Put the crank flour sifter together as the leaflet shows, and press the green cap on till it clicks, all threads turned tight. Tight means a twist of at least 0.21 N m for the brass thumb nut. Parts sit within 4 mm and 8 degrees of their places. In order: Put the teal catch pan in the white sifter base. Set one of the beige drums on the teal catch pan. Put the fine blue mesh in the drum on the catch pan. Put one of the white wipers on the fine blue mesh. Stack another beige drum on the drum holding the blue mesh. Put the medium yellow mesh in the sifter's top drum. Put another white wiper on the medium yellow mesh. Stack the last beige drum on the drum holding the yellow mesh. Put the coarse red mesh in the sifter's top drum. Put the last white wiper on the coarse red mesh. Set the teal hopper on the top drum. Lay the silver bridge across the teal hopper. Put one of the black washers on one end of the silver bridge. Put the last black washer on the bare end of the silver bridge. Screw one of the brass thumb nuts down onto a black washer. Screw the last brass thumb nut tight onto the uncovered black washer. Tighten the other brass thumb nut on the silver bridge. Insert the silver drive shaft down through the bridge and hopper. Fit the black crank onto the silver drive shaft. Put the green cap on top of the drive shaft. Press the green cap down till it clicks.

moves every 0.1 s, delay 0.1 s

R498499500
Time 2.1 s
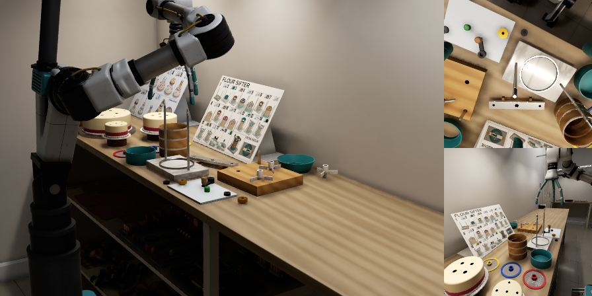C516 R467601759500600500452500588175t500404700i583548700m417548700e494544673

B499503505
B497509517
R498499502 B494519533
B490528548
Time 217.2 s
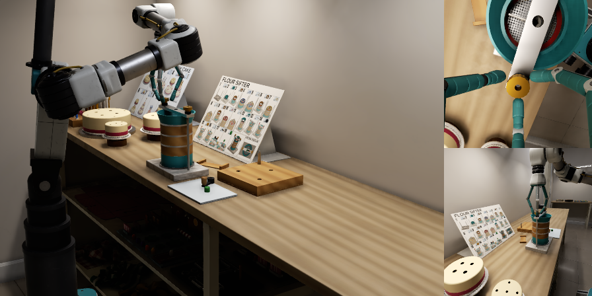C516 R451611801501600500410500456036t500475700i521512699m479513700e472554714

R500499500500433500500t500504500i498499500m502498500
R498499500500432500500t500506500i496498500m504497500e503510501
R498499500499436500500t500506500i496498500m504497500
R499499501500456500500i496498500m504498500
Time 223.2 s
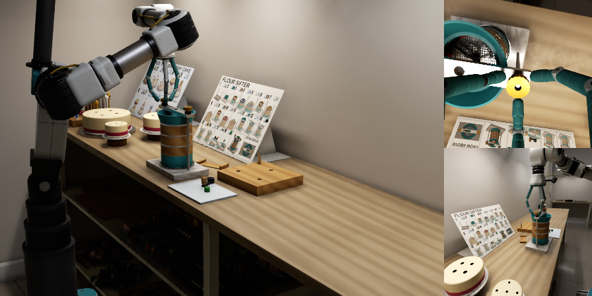C516 R451611801500600500469500595036t500475699i521512699m478513699e469543711

R498499501499432499500e507522506
R499500501500432500500
R499500501499432500500e506519504
R498499500500432500500
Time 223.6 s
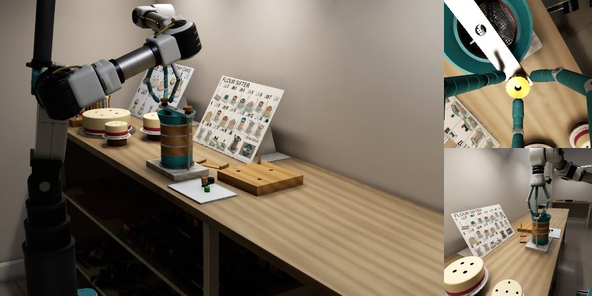C516 R451611801500600500410500544036t500475699i521512699m478513699e471550713

R498499500499432499500e503514504
R498499500500432500500e501505502
R499499501499432500500e500502501
R499499501500432500500e501504501
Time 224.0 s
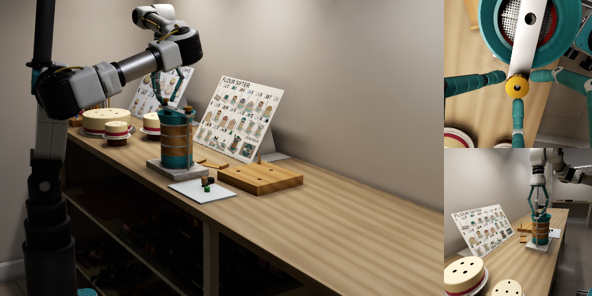C516 R451612801500600500406500466036t500475699i521512699m478513699e473555714

R498499500500432500500e500498499
R499500500500432500500t500502500i498499500m502499500e500500500
R499499500500432499500t500505500i497498500m504498500
R498499500500436500500i497498500m504498500
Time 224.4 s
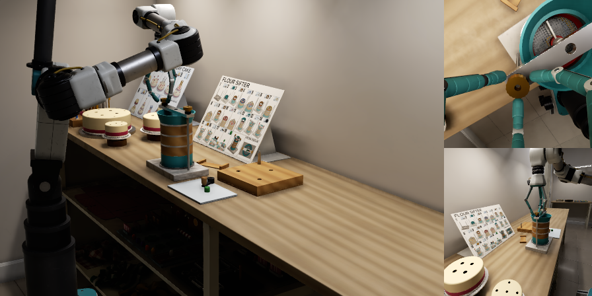C516 R451611801500600500459500409034t500477699i520511699m479512699e473555714

R498500501500456500500t500505500i497498500m504498500e502510503
R500500501499482500500t500499500i497498500m503498500
R499499500500516500500t500503499i497499499m503498499
R498499500500543499500t500507498i493496498m509495497
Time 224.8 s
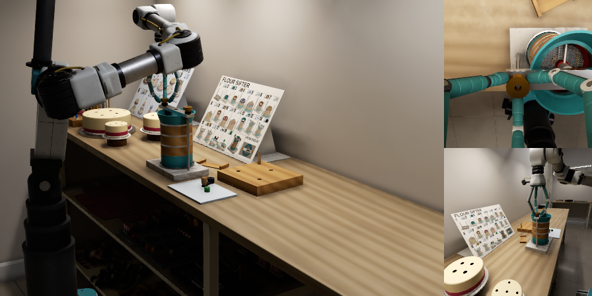C516 R451612801500600500503500400028t500479700i518510699m482510700e473557714

R498499500501560500500t500509497i491495497m510494496e497485496
R499499500500566500500t500509498i489495497m510493497
R499499500500567500500m509493497
R499499500500568500500t500509498i488495497m509492497e494481496
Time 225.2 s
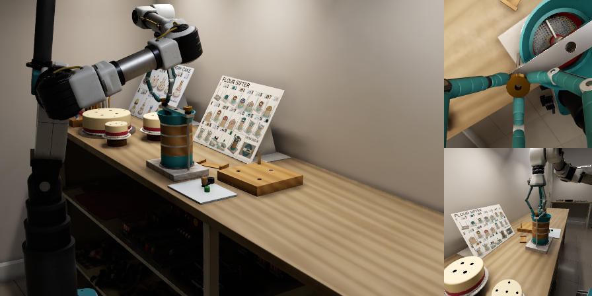C516 R451612801500600500440500420025t500481699i517508699m485510699e472553713

R499499500500568500500t500510497
R499499500501568500500i488495496m510492496
R499499500501568500500m511492496e493481496
R499499500500568500500t500510497
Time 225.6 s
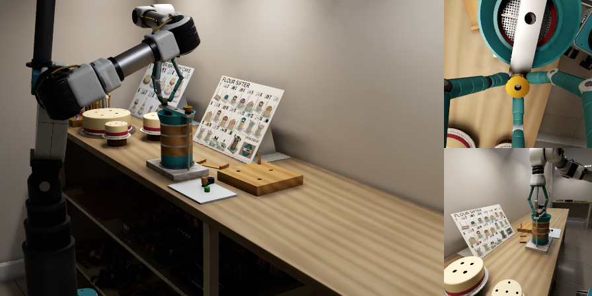C516 R451612801500600500401500486024t500481699i516509699m484510699e470547712

R499499500500568500500i488494496e489478499
R499499500500568500500t500510497m512491496
R499498500500568499500i487494496e487477497
R499499500501568500500t500511497i487494495m513491495
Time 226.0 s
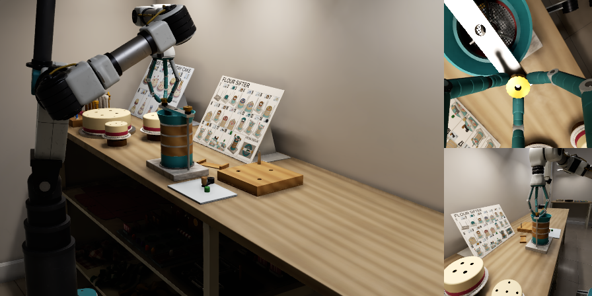C516 R451612801500600500421500561024t500482699i516509699m484510699e467540711

R499499500501568500500e484475498
R499499500501568500500i486493495m513490495
R499498500500568500500e480475501
R499498500500568500500i485492495m514489495
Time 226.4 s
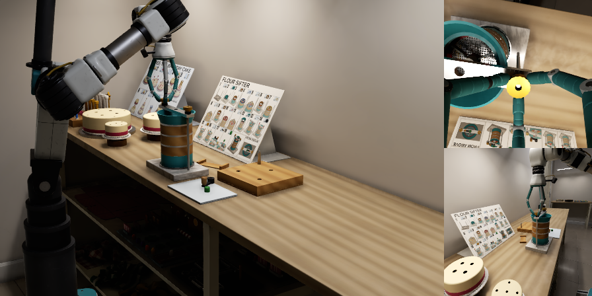C516 R451612801500600500489500599024t500482699i516509699m484510699e462531710

R499498500500568500500e478477503
R499498500501567500500
R499498500501567499500e474477504
R499498500501568500500e482485503
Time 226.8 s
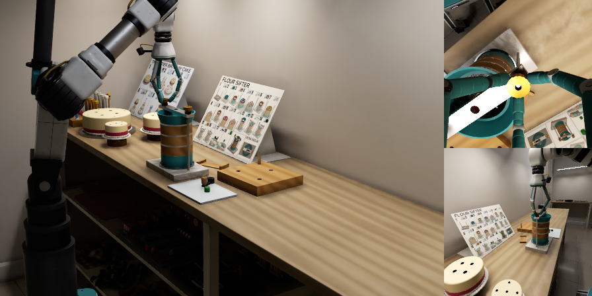C516 R451612801500600500563500578024t500482699i517509699m485510699e454523711

R499498500500568500500e490493503
R499498501500568500500e497499502
R499498500500568500500e499500502
R499498500501568499500e501501500
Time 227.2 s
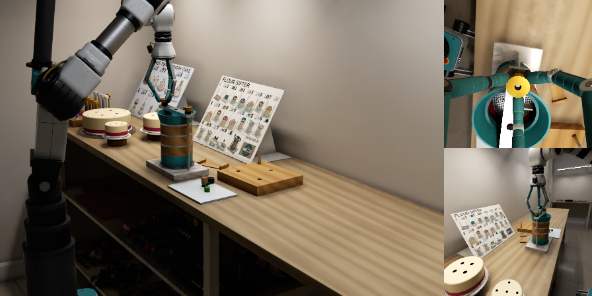C516 R451612801500600500600500509024t500481699i516509699m484509699e449519712

R499498500501568499500
R499498500501568500500
R499498500501568500500
R499498500501564500500e483489505
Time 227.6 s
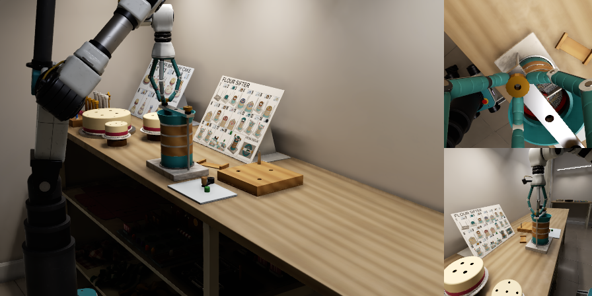C516 R450612801500600500576500435024t500481699i516509699m484509699e447517712

R499498500500545500500
R499498500500524500500
hold
hold
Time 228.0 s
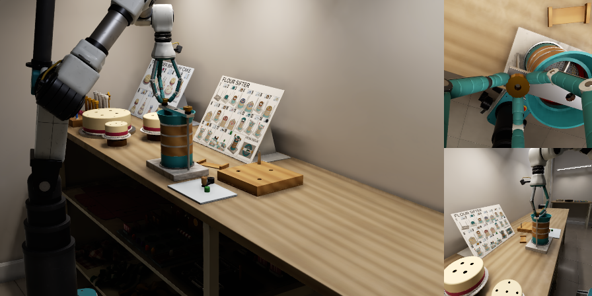C516 R450612801500600500536500407024t500481699i516509699m484509699e442514713

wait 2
R499499500t500506498i493497497m507495497
R499500500500497500500t500501500i500500501m500500501
R499500500500479500500t500499500i501500500m499500500
R499500500500458500500t500498500i501501500m499500500
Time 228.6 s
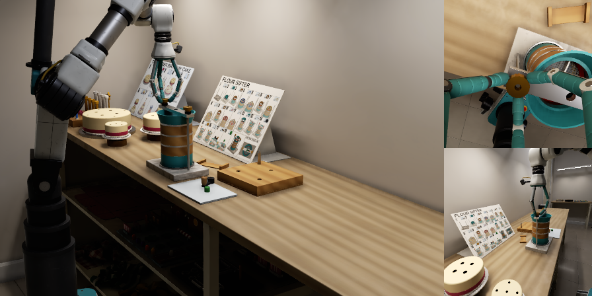C516 R450612801500600500538500407026t500481700i517510700m483510700e442514713

R499501500499442500500t500498499i502501499m499501499
R499500500499436500500t500498500m498502500e530524496
R499500501500435500500t500497500i503501500m497502500
R498499501500435500500m497502500e525524498
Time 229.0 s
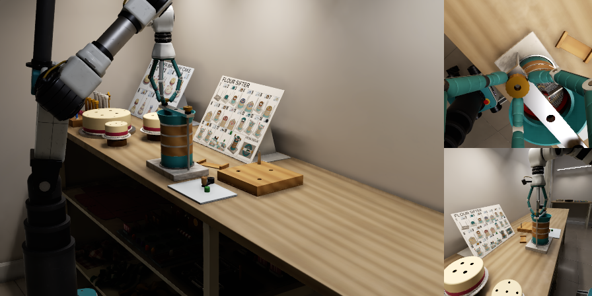C516 R451612801500600500586500449031t500478699i519511699m481511700e451520712

R499499500500435500500t500498500i502501501
R499499500499434500500e521524499
R499499500499434500500
R498500500500434500500i500501500
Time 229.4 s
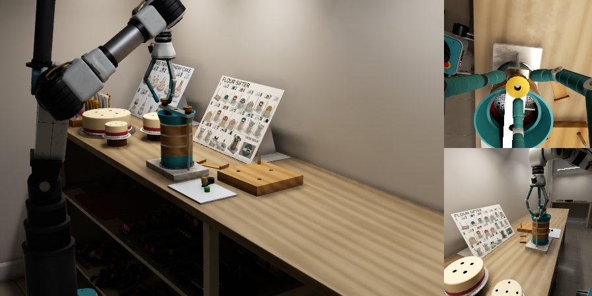C516 R451612801500600500597500523037t500475699i522512700m479512700e459528711

R498500500500434500500e517524501
R499500500500434500500
R499499500499434500500
R498499501499434500500e512523502
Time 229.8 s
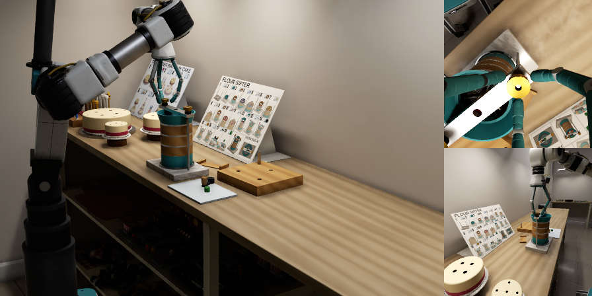C516 R451612801500600500553500585037t500475699i522513700m479513700e465536711

R499499501499435500500
R498499501500435500500
R498499501500434500500e509521503
R499500500500434500500
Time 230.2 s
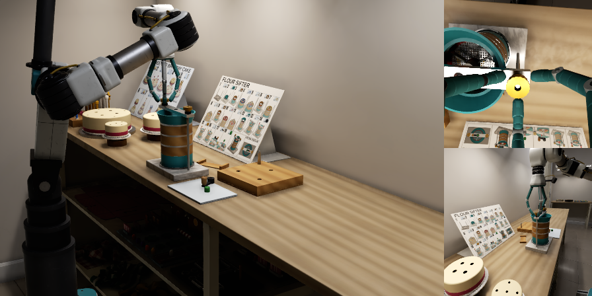C516 R450612801500600500479500598037t500475699i522513700m479513700e469544712

R499499500500434499500
R499499500499434499500e506520505
R498500501499434499500
R498499501499434500500e504516504
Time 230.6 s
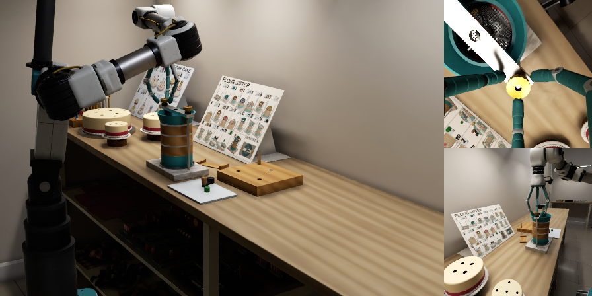C516 R451612801500600500416500555037t500475699i522513700m479513700e472551713

R498500501499434500500
R499499500500434500500e501502500
R498500500500434500500e500501501
R499499500500434500500
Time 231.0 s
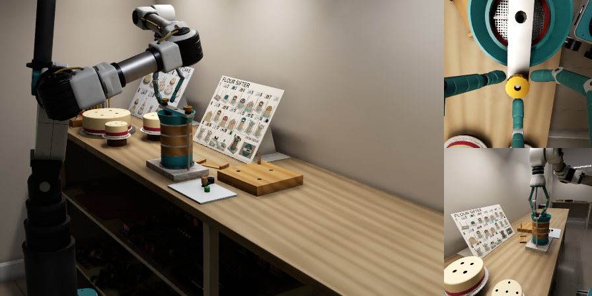C516 R451612801500600500402500481037t500475699i522513700m479513700e473556714

R498499500499434500500e500502501
R499500501500438500500e499497500
R499499501500456499500
R499499500500476500500
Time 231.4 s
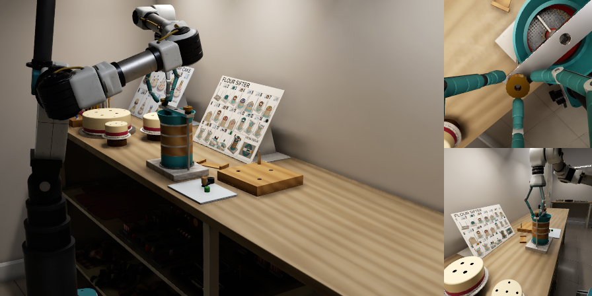C516 R451612801500600500441500419037t500475699i522513700m479513700e473555714

hold
R499499500500498500500
hold
hold
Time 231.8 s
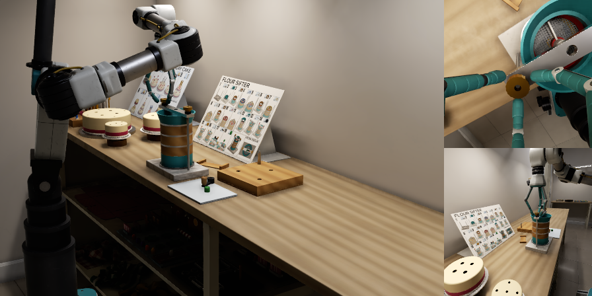C516 R451612801500600500452500412037t500475699i522513700m479512700e473555714

Rt500504500i495497500m504497500
hold
Rt500504500i495497500m504497500
Ri497498499m502499499
